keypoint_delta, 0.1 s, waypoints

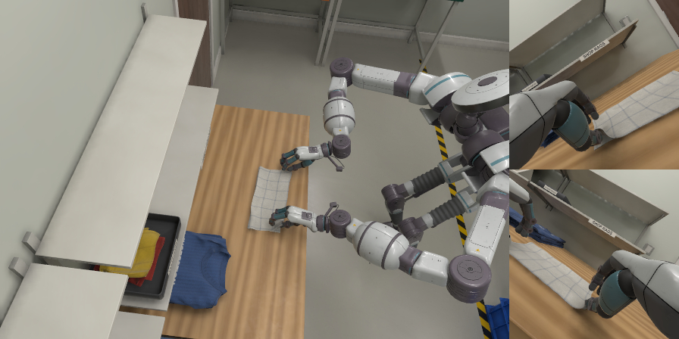R 241 1370 1006, -59 80 -6, -80 -60 -7, 16, tips 21 40 153, 30 76 154, 6 77 154. L 190 1369 727, -58 81 10, 80 59 -13, 25, tips 21 -35 153, 30 -81 154, 6 -81 154. Base. Camera 2194, 5 81 58, 100 -7 0

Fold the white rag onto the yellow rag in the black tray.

R499498500514510501490494499t500494500i500506500m500506500 L499500500509507498493497501t500504500i500496500m500496500 B500499500
